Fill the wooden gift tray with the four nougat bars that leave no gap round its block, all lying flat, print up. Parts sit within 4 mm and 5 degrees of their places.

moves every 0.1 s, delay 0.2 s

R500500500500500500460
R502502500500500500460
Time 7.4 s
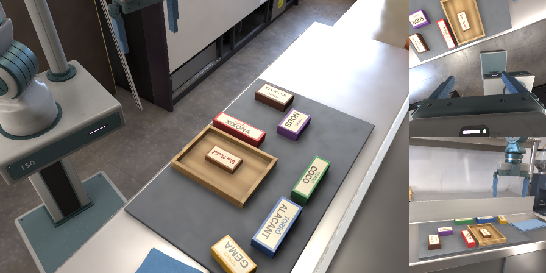C546 R469598411500600500423500437110e383528422

R505506500500499500460
R514515500500498500479
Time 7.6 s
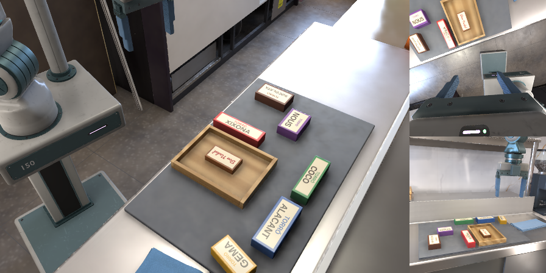C546 R469598411500600500423500437075e383528423

R524525499500497500500
R533534499500496500500
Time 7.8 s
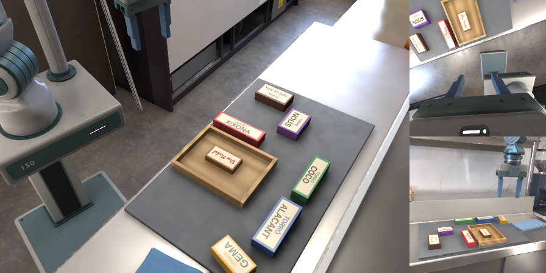C546 R471599411500600500423500436050e384529422

R538540499500495500500
R540542500500494500500
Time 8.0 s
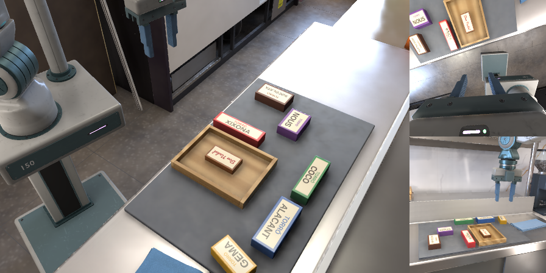C546 R476605411500600500425500434049e389529422

R540543499499494500500
R541543499499494499500
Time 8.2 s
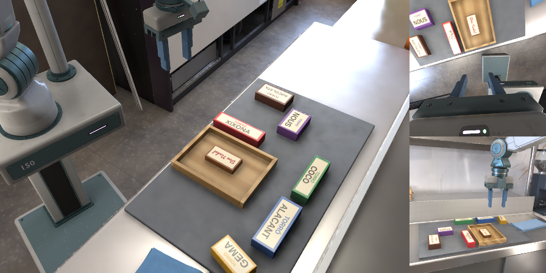C546 R484614411500600500427500431049e398530420

R541543499500494499500
R541543499500494499500
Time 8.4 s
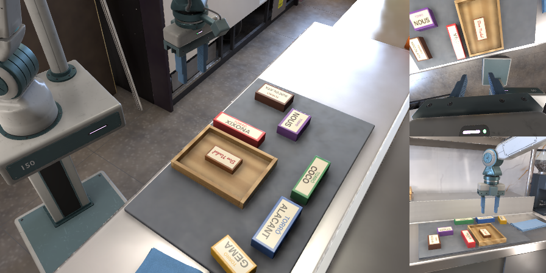C546 R493622411499600500430499428049e408533419

R541543499500494499500
R538540500499494499500
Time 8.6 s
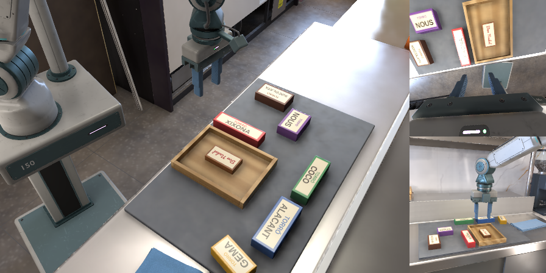C546 R501631411499600500433500426049e418537418

R535536499499495499500
R527528499500496499500
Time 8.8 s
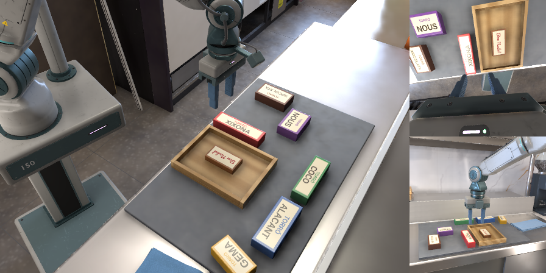C546 R509640411500600500436500423049e428542417

R518518499
R508508500500499500500
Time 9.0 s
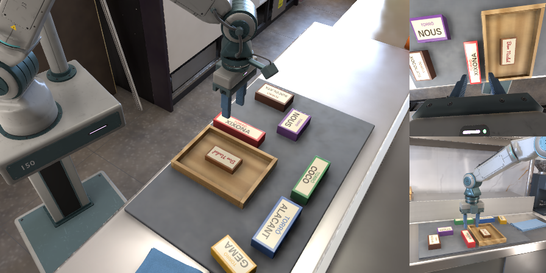C546 R516647411500600500439500421049e436548416

hold
R500500500
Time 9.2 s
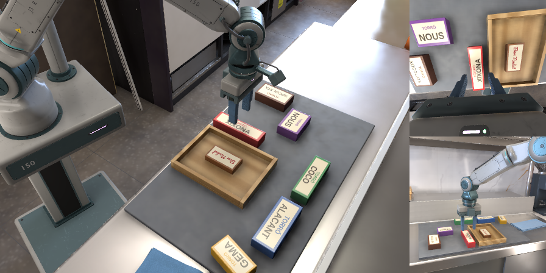C546 R519650411500600500440500420049e441551415

hold
hold
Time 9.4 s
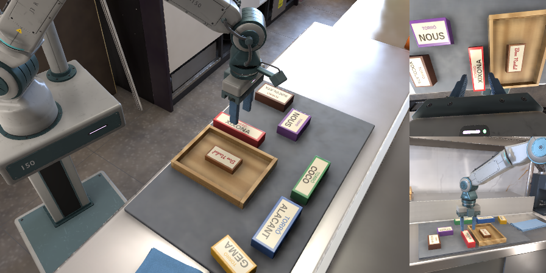C546 R519651411500600500440500420049e442552415

R500500500
R500501500
R500505500
R500509501
R500514501
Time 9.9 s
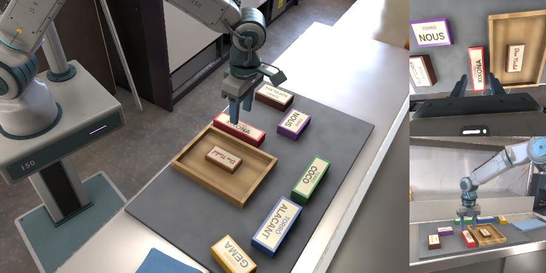C546 R519651411500600500440500420049e442552415

R500517501500501499500
R499518501
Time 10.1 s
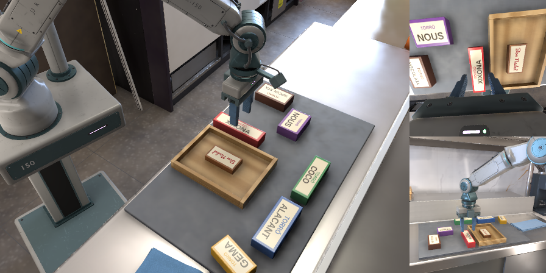C546 R520652411500600500440500420049e442553415

R499516501
R500512500
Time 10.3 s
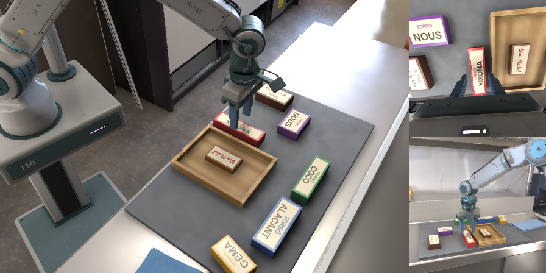C546 R520656411500600500440500420049e443554415

R500508499
R500504499
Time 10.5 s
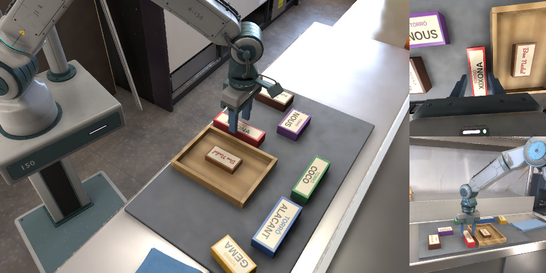C546 R519659411500600500439500420049e444555415

hold
R500500500500500500479
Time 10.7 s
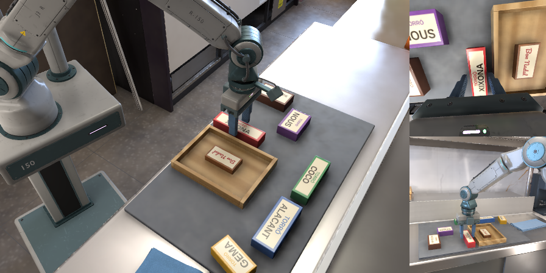C546 R520661411500600500439500420049e445555415

hold
R500500501
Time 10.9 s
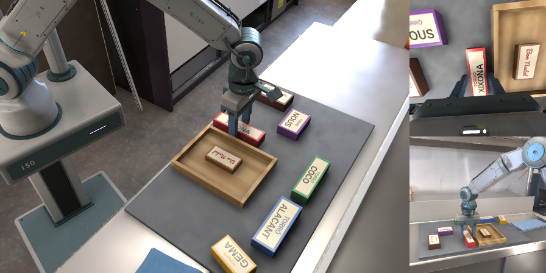C546 R520662411500600500439500420049e445556415

hold
hold
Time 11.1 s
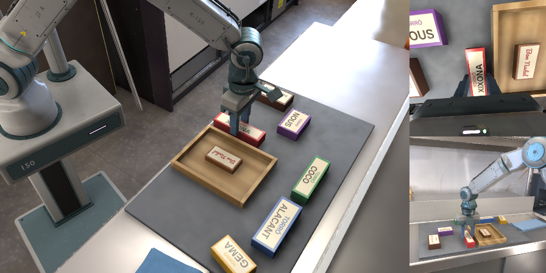C546 R520662411500600500439500421038e445556415

hold
R500494500
R500486499
R500475495
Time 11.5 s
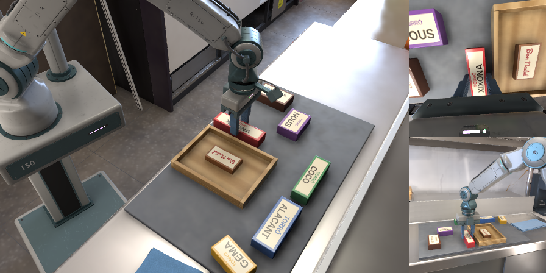C546 R519661411500600500439500421038e445556415

R500471489
R501479476
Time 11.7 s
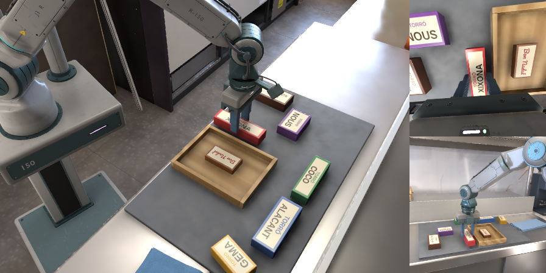C546 R520658411500600500439500420038e444555415

R501493465
R501503459
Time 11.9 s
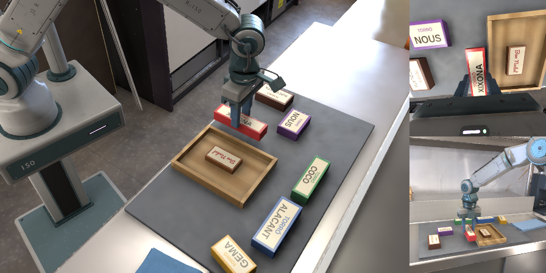C546 R520652408501600500439500420038e442553415

R500506461500499501500
R500506471
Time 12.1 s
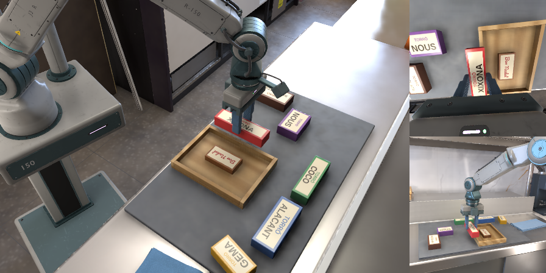C546 R520652400500600500439500420038e442553412

R500504482
R500502492
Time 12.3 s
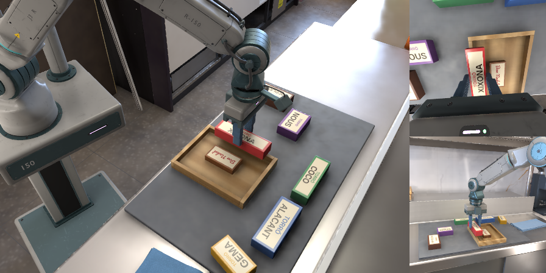C546 R520653393500600500440500420038e443555408

hold
R500499500
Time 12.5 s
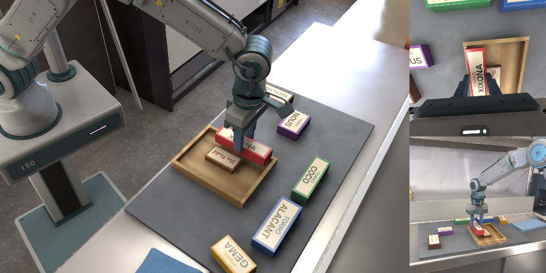C546 R520654390500600500440500420038e444556406

hold
hold
hold
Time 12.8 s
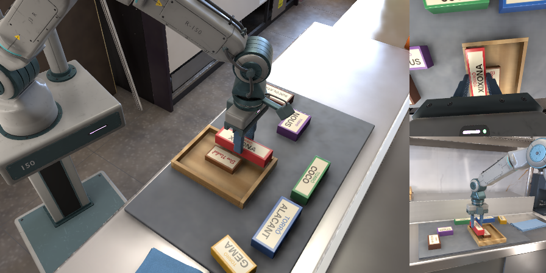C546 R520654389500600500440500420038e444556406

R500500500
R501501500499501499500
R502503500
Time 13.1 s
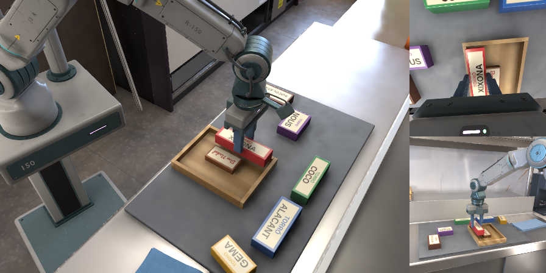C546 R520654390500600500440500420038e444556406

R501504500
R500505500
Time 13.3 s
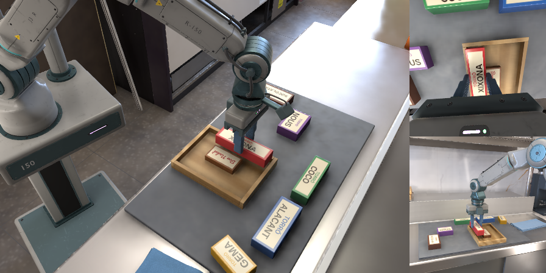C546 R521655389500600499439500420038e444556406

R500504500
R500504500
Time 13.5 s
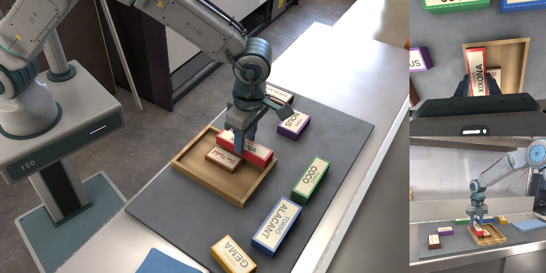C546 R521656390500600499439500420038e444556406

R500504500
R499504500
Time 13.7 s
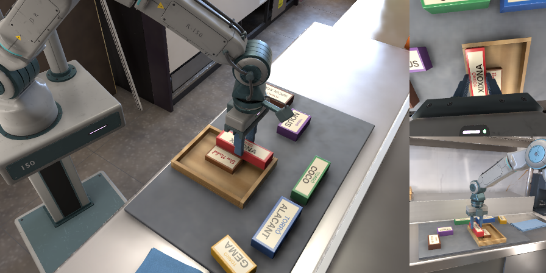C546 R521657389501600499439500420038e445557406

R499504500
R500504500
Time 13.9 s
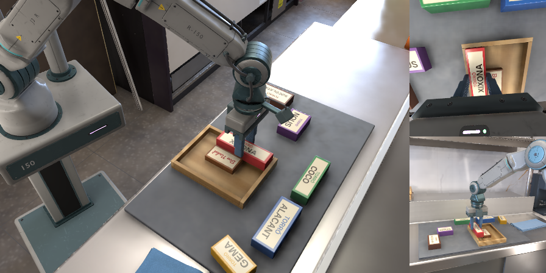C546 R521658389500600499439500420038e445557406

R500504500
R500503500
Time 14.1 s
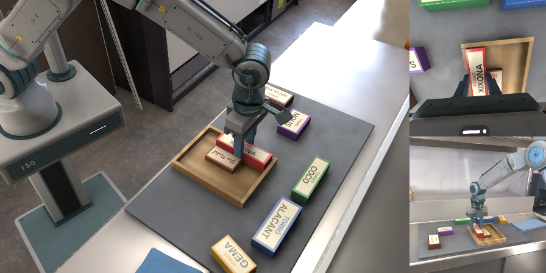C546 R521659390500600499439500420038e445557406

hold
hold
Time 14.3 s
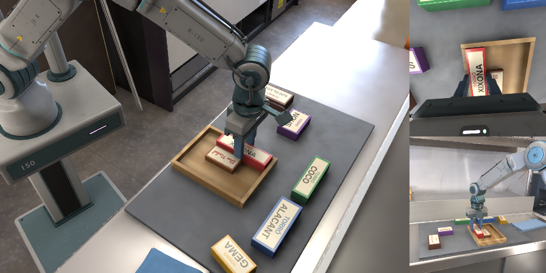C546 R521659389500600499439500420038e446558406

R500500500500500500510
R499499500
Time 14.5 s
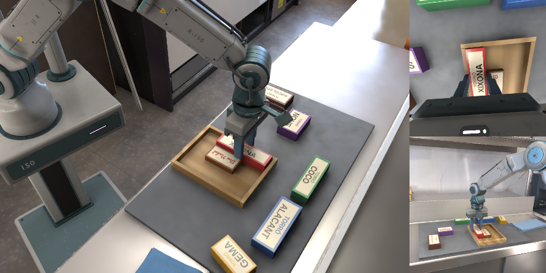C546 R521660389500600500439500420038e446558405

hold
hold
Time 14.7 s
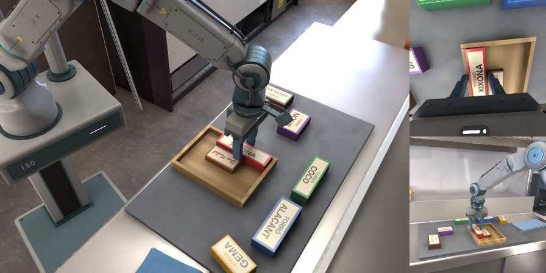C546 R521660390500600500439500420048e446558405

hold
hold
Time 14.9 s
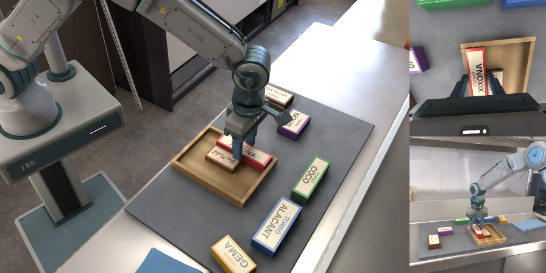C546 R521659390500600499439500420048e446558405

hold
R500494500
R500488501
R502480505
R505476511500500500527
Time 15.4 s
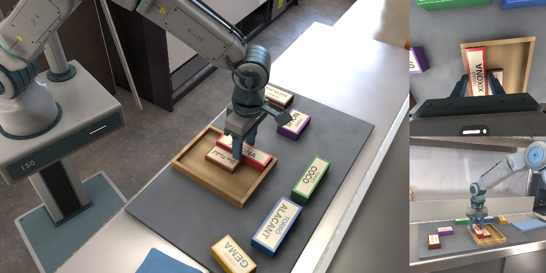C546 R521659389500600499439500420048e445557406

R512479523
R518488534
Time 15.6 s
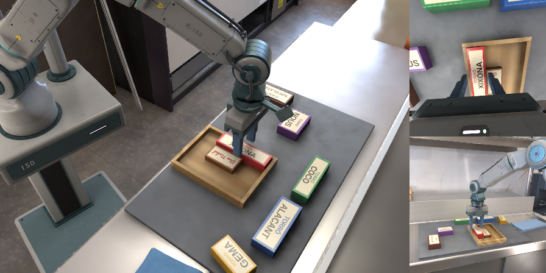C546 R521655390500600499439500420048e444556406

R523496544
R525499549
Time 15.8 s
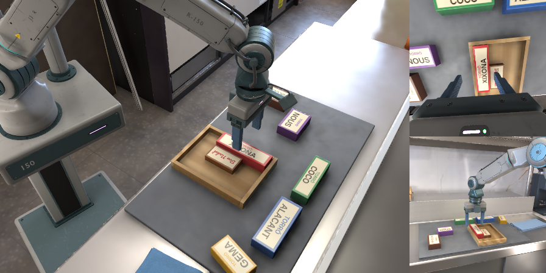C546 R523650394501600499439500420075e444555408

R525500552
R525501552
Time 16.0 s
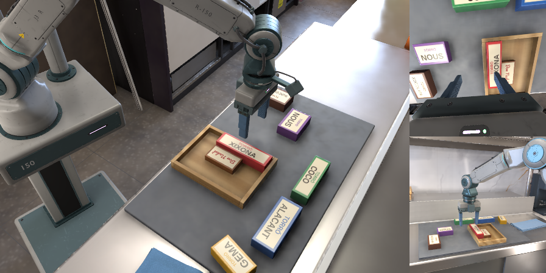C546 R527649403500600499439500420075e446557412

R526502552
R526503551
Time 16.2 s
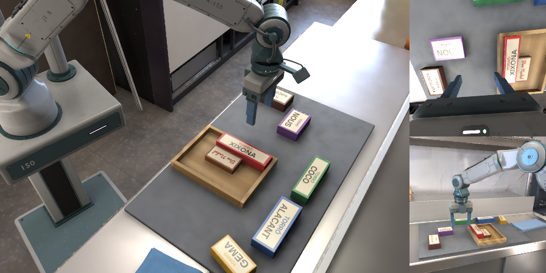C546 R532649413500600499439500420075e450560417

R523503547
R520503541
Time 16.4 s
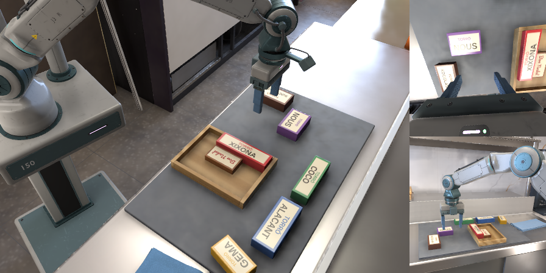C546 R538649424500600499439500421075e454565422

R514502529
R509501517
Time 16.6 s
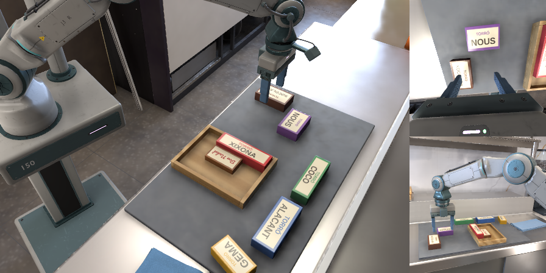C546 R543650434500600500439499421075e458570427

R504500506
hold
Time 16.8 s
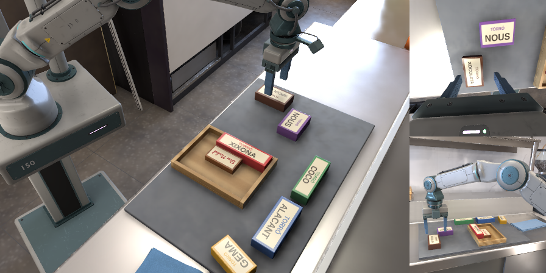C546 R546650441500600500439499421075e461575430

hold
R499507500
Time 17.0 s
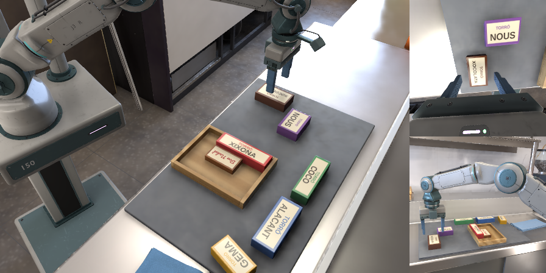C546 R547650443500600500439500421075e461576431

R498515501500501500500
R498522501
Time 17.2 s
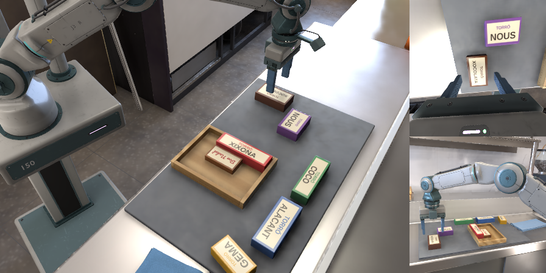C546 R547651443500600500439500421075e461576431

R499523501
R499519500
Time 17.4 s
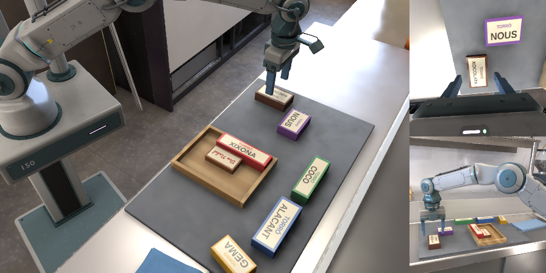C546 R547653443500600500439500421075e462577431

R500512499
R500505499
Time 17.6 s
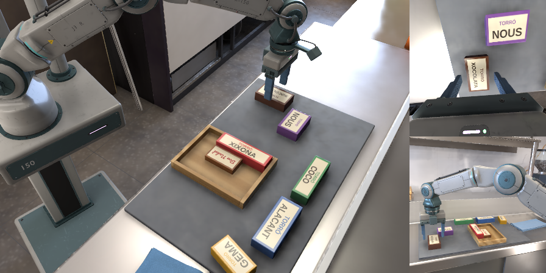C546 R546658443500600500438500421075e462578431

hold
hold
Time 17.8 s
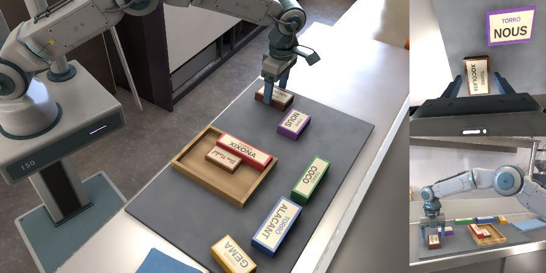C546 R546661443500600500438500421075e463579431

R499499500500501500471
hold
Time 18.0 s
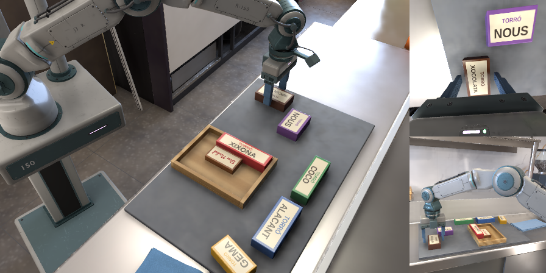C546 R546662443500600500438500421075e463579431

hold
R500500500
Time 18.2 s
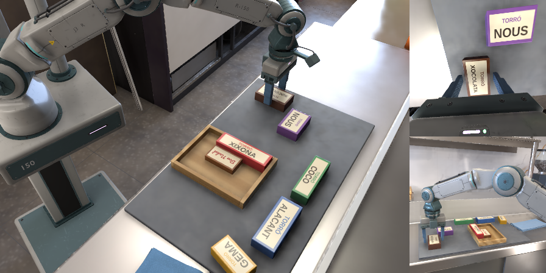C546 R546662443500600500438500421056e463579431

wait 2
R498493495500497500500
R495484488500492500500
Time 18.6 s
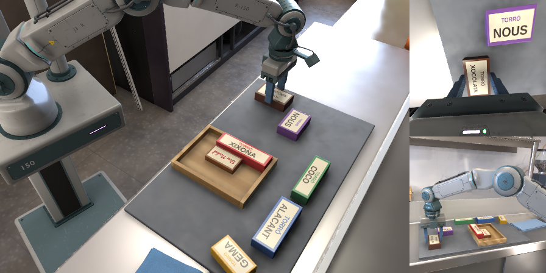C546 R546662443500600500438500422056e463579431

R490471474500484500500
R485464461501477500500
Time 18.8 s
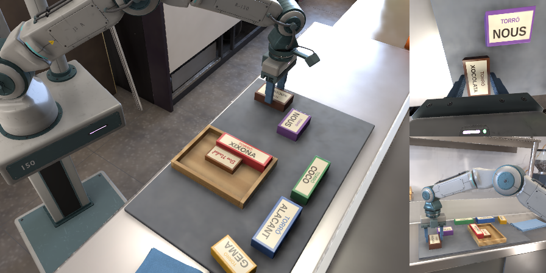C546 R546660442500600500440499420056e462578431

R481469451501470501500
R478481445500466501500
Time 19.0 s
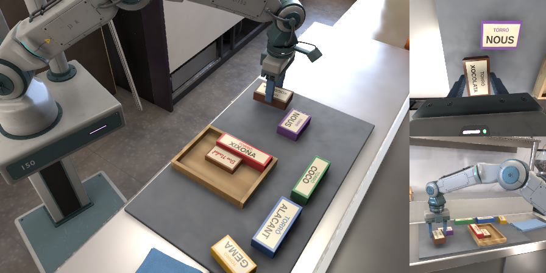C546 R544654436500600499451500413056e460574428

R478492444500465501500
R478496444500465501500
